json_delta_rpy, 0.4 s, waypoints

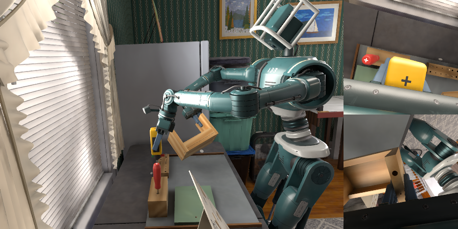R 387 -204 973, -51 53 -68, -84 -47 27, 15. L 627 157 995, 38 0 -93, -1 -100 0, 42. Base. Camera 555 1122 1351, 0 -97 -23, -100 1 -4

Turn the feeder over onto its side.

{"right": {"position": {"x": -1.8, "y": -12.3, "z": -36.2}, "rotation": {"roll": -8.6, "pitch": -21.2, "yaw": 28.7}, "grip": 0.00}, "left": {"position": {"x": -0.2, "y": 0.4, "z": -8.1}, "rotation": {"roll": 0.0, "pitch": -0.1, "yaw": 0.0}, "grip": 0.29}, "base": {"forward": -0.5, "left": -0.2, "turn_left": 0.0}}
